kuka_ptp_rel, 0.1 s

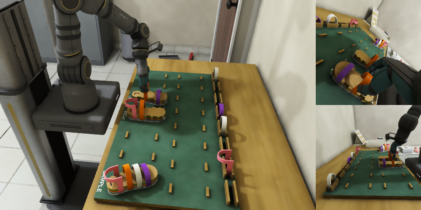R joints -90 -7 -52 134 -39 75 150, 319 59 85, 13 0 -99, 0 -100 0, 38, tips 12 13 105, 17 63 106, 3 64 106. Torso joints 460. Base. Camera 448 -791 650, -8 79 -61, 99 10 1

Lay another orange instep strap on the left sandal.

GRIP(34.5)
